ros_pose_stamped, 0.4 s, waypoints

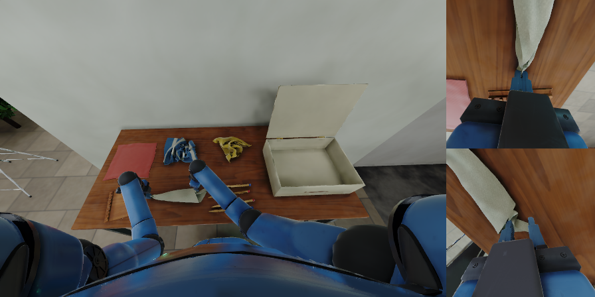R 445 125 62, 2 12 -99, 92 -39 -3, 32. L 410 414 27, 0 0 -100, -100 3 0, 3. Base. Camera 104 -3 874, 60 -3 -80, -4 -100 0
right_pose: {position: {x: 0.4451, y: 0.1254, z: 0.0621}, orientation: {x: -0.832, y: -0.552, z: -0.043, w: 0.045}}
right_gripper: {position: 0.0323}
left_pose: {position: {x: 0.4102, y: 0.4137, z: 0.0274}, orientation: {x: -0.695, y: 0.719, z: 0.000, w: 0.001}}
left_gripper: {position: 0.0026}
base: {forward: 0.0000, left: 0.0000, turn_left: 0.000}

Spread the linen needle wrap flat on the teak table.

right_pose: {position: {x: 0.4428, y: 0.1095, z: 0.0514}, orientation: {x: -0.902, y: -0.431, z: -0.020, w: 0.019}}
right_gripper: {position: 0.0293}
left_pose: {position: {x: 0.4102, y: 0.4137, z: 0.0276}, orientation: {x: -0.695, y: 0.719, z: 0.000, w: 0.001}}
left_gripper: {position: 0.0000}
base: {forward: -0.0001, left: 0.0002, turn_left: 0.000}
